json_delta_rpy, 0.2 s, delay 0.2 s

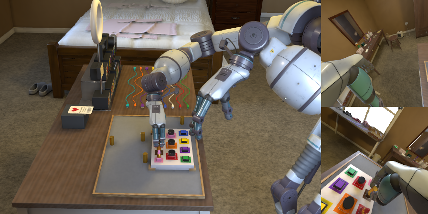R 722 -202 89, 1 5 -100, 38 92 4, 9, tips 21 42 153, 34 72 154, 9 71 154. L 749 258 432, 0 0 -100, -94 -34 0, 119, tips 22 14 152, 30 -130 154, 6 -130 154. Camera 1245 1068 962, -34 -82 -46, -93 38 2

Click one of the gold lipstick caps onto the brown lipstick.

{"right": {"position": {"x": 0.1, "y": 1.0, "z": -6.0}, "rotation": {"roll": 0.1, "pitch": -0.2, "yaw": 0.0}, "grip": 0.00, "thumb": {"thumb_x": 0.9, "thumb_y": 4.6, "thumb_z": -1.8}, "index": {"index_x": -0.4, "index_y": -2.8, "index_z": -0.1}, "middle": {"middle_x": -0.3, "middle_y": -1.8, "middle_z": -0.1}}}
